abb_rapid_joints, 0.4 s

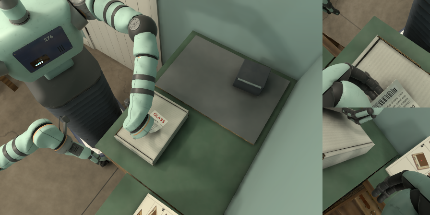R joints 49 44 -40 122 73 -101 74, 469 -104 88, 0 0 -100, 91 42 0, 47, tips 13 10 104, 18 69 105, 4 69 105. L joints 105 34 -103 67 149 -98 -4, 514 122 114, -25 65 -72, -1 74 67, 24, tips 13 -21 104, 18 -57 105, 4 -58 105. Torso joints 256. Base. Camera 826 -3 925, -36 24 -90, 64 77 -5
T_ROB_R: MoveAbsJ [49.1,44.5,-39.7,121.6,73.1,-101.2,73.5], vmax, fine, tool0;
T_ROB_R: g_MoveTo 47.1;
T_ROB_R: Set_thumb [12.9,9.6,104.3];
T_ROB_R: Set_index [18.0,69.4,105.0];
T_ROB_R: Set_middle [3.7,69.2,105.2];
T_ROB_L: MoveAbsJ [105.2,34.0,-102.9,66.9,148.6,-97.7,-3.8], vmax, fine, tool0;
T_ROB_L: g_MoveTo 23.9;
T_ROB_L: Set_thumb [13.1,-21.1,104.0];
T_ROB_L: Set_index [17.6,-57.3,105.3];
T_ROB_L: Set_middle [3.6,-58.0,104.9];
Set_torso [256.1];
Set_base [0.0,0.0,0.0];

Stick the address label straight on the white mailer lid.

T_ROB_R: g_MoveTo 46.9;
T_ROB_R: Set_thumb [13.2,9.4,104.2];
T_ROB_R: Set_index [18.1,69.9,104.9];
T_ROB_R: Set_middle [3.7,69.0,105.2];
T_ROB_L: MoveAbsJ [104.4,35.8,-102.2,69.6,146.1,-93.5,-3.2], vmax, fine, tool0;
T_ROB_L: g_MoveTo 14.9;
T_ROB_L: Set_thumb [13.1,-25.1,104.0];
T_ROB_L: Set_index [17.6,-51.4,105.4];
T_ROB_L: Set_middle [3.6,-54.0,104.9];
Set_base [0.0,-0.2,0.0];
